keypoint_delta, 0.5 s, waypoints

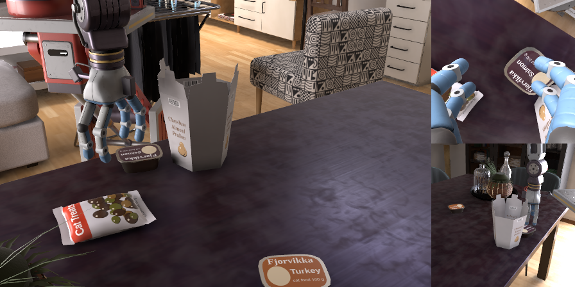R -190 381 807, 0 100 -1, 46 1 89, 86, tips 18 -53 147, 18 49 147, -18 49 147, -18 -49 147. Base. Camera 451, 0 43 90, 100 0 0

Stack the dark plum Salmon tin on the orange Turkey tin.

R506502508566501484436501514t500501500i500503500m500503500r500497500 B500500499
